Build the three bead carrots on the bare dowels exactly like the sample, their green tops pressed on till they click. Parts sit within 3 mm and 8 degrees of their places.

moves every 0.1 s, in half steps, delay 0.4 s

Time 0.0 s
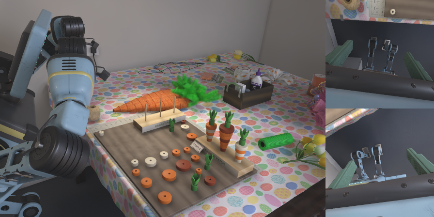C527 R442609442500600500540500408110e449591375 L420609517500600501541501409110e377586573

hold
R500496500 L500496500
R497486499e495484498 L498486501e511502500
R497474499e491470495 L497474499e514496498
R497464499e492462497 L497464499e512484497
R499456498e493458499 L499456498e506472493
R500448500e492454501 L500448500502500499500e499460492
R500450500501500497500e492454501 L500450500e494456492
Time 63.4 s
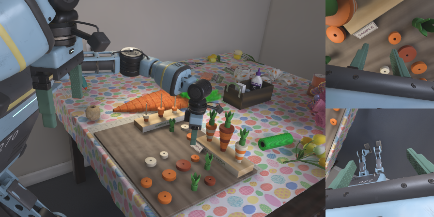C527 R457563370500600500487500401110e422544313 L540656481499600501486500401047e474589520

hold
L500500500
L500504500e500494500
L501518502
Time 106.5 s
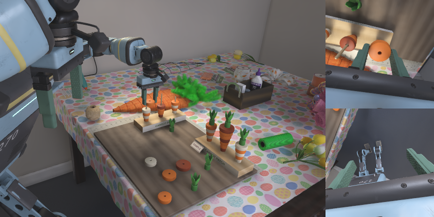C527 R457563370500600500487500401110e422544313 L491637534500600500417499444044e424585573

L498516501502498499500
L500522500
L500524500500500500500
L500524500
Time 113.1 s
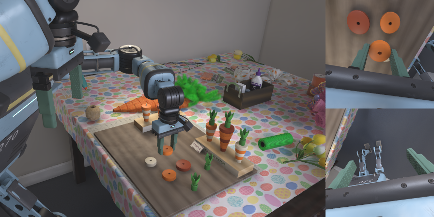C527 R457563370500600500487500401110e422544313 L511649467500600500417500444044e469585532

L502472602e455490555
L502472602e453488552
L500472603
L500472601
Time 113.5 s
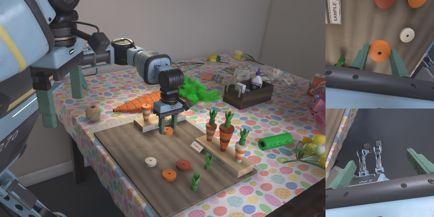C527 R457563370500600500487500401110e422544313 L512642490499600500417500444044e460582547

L500474601
L499474604
L498474602
L497476596499500498500
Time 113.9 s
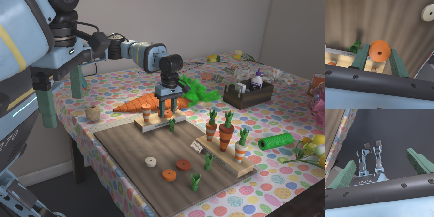C527 R457563370500600500487500401110e422544313 L512636512499600500417499444044e449581558

L493482578
Re501500502 L491490557e476494515
L493496529
hold
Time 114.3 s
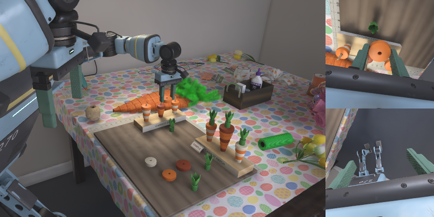C527 R457563370500600500487500401110e422544313 L512630535500600500417499444044e440581565

hold
L502500499
L499500503
L491500513
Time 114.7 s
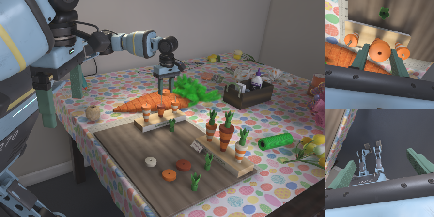C527 R457563370500600500487500401110e422544313 L510629543500600500417500444044e437581567

L485502524
L483504525
L486508522
L492510512
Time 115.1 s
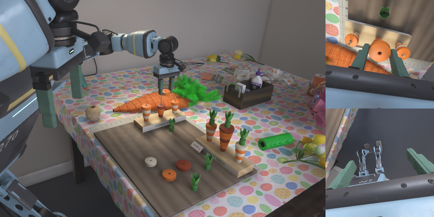C527 R457563370500600500487500401110e422544313 L510629544500600500417500444044e436581568

L497514503
L500518500
L500522500
L501534502
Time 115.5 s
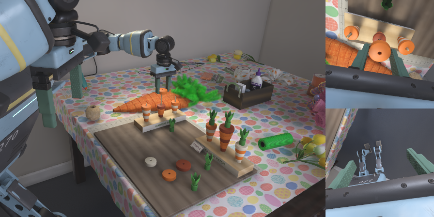C527 R457563370500600500487500401110e422544313 L507630548500600500417500444044e432582570

L501542502
L500548500
L502548499
L500534500
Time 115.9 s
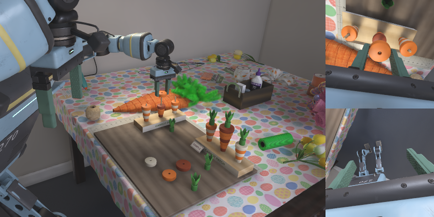C527 R457563370500600500487500401110e422544313 L506636548500600500417500444044e432583570

L500516500502500499511
hold
hold
hold
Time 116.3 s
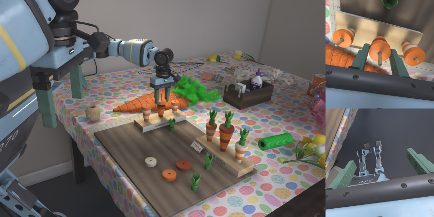C527 R457563370500600500487500401110e422544313 L507645548500600500417500444044e432585570

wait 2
L510492484
L519484465498500501504
L519484439e534486483
L509490417
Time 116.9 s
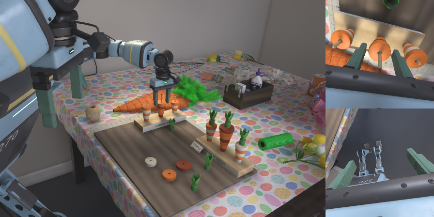C527 R457563370500600500487500401110e422544313 L507646548500600500417500444055e432586570

L499498406
L491510403
L485518404
L483520404500500500500
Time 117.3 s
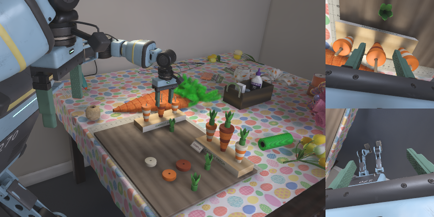C527 R457563370499600500487500401110e422545313 L510643539500600500417500444059e438584566

L481520405
L481522405e538500467
L481524405
L480524406
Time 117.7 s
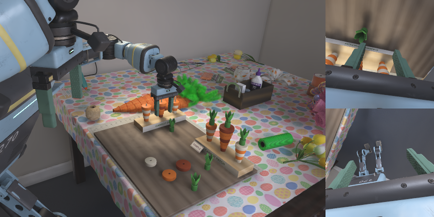C527 R457563370500600500487500401110e422545313 L508645517500600500417500444059e445584562

L478528407
L480526408500500500500e545508449
L481528410e546508442
L481528414e542512442
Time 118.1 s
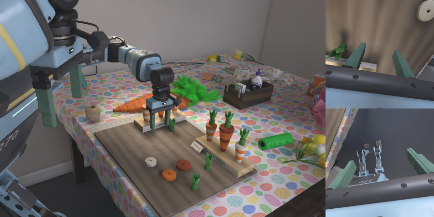C527 R457563370500600500487500401110e422544313 L503650496500600500417500444059e454585554

L486528434
L489524457
L495514478
hold
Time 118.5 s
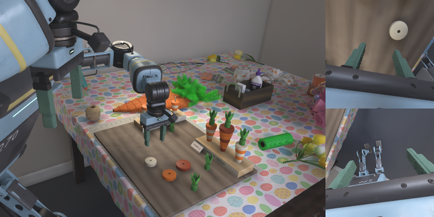C527 R457563370500600500487500401110e422544313 L499656476500600500417500444059e464588542

hold
hold
hold
L500518500
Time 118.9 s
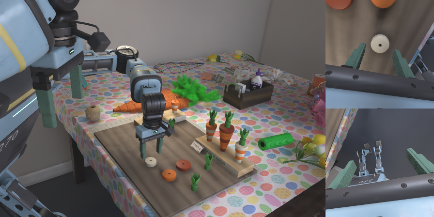C527 R457563370500600500487500401110e422544313 L497660468500600500417500444059e467590538

L500536500
L501540502
L501530502
L500520500
L499510498
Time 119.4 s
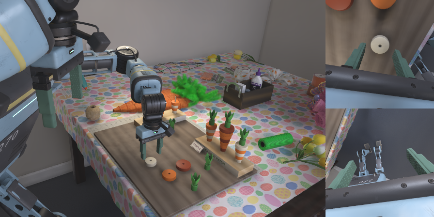C527 R457563370500600500487500401110e422544313 L497663468500600500417500444059e467592537

L500504500
L500502500
L500502500500500500476
L500500500
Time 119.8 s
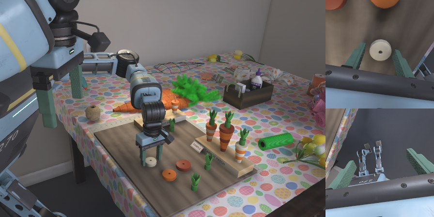C527 R457563370500600500487500401110e422544313 L497669468500600500417500444059e467594537

hold
hold
L501498502
L505486511
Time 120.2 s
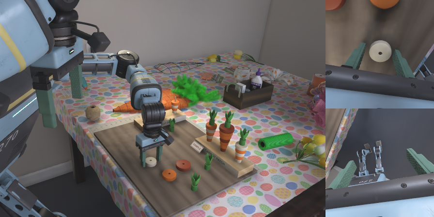C527 R457563370500600500487500401110e422544313 L497669468500600500417500444048e467594537

L511470524
L520460548e482474532
L529456570e473472543
L535458583e470476544
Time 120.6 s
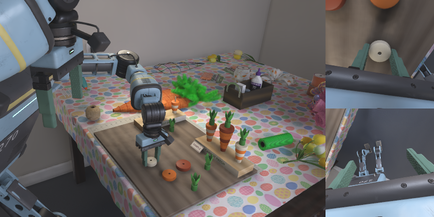C527 R457563370500600500487500401110e422544313 L497669468500600500417500444044e466594538

L536462585e469480543
L537466587e469484538
L535466587
L536466589
